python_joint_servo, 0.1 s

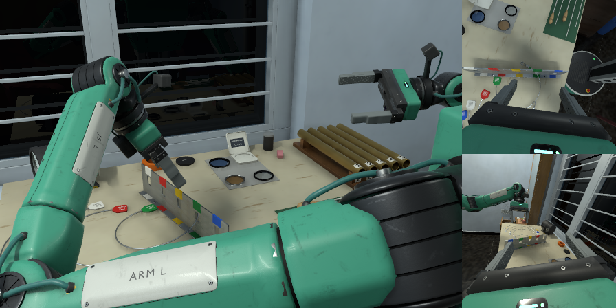R joints 36 19 -20 127 -110 61 -33, 527 -14 276, 36 93 -7, 86 -30 41, 110. L joints 51 61 -27 102 -80 100 -47, 553 366 170, 7 -49 -87, -99 -14 -1, 90. Torso joints 569. Camera -188 532 528, 85 -34 -40, -37 -93 0
right.servo_j([0.632, 0.340, -0.350, 2.215, -1.915, 1.063, -0.582])
right.gripper.move(0.110)
left.servo_j([0.885, 1.071, -0.474, 1.780, -1.389, 1.744, -0.820])
left.gripper.move(0.090)
torso.move(0.569)

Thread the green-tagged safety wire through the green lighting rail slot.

finish()
